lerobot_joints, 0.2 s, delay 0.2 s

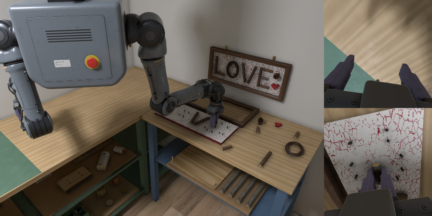R joints 5 4 49 82 45 -88 41, 270 -585 46, 0 0 -100, -70 71 0, 15. L joints -16 -9 29 120 -1 -101 -38, 286 390 130, 0 0 -100, -14 -99 0, 94. Torso joints 645. Base. Camera -892 -227 869, 85 -5 -52, -7 -100 -2
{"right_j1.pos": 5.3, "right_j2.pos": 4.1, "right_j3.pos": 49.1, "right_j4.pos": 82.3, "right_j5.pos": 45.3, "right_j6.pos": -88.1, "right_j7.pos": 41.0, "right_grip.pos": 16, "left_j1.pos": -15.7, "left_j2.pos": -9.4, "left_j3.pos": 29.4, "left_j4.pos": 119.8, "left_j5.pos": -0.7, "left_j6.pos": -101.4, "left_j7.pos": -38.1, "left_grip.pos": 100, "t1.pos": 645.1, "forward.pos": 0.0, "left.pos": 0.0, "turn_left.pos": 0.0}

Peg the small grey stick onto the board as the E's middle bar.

{"right_j1.pos": 5.7, "right_j2.pos": 4.0, "right_j3.pos": 49.7, "right_j4.pos": 81.6, "right_j5.pos": 45.0, "right_j6.pos": -87.5, "right_j7.pos": 40.8, "right_grip.pos": 0, "left_j1.pos": -15.7, "left_j2.pos": -9.4, "left_j3.pos": 29.4, "left_j4.pos": 119.8, "left_j5.pos": -0.7, "left_j6.pos": -101.4, "left_j7.pos": -38.1, "left_grip.pos": 100, "t1.pos": 645.1, "forward.pos": 0.0, "left.pos": 0.0, "turn_left.pos": 0.0}
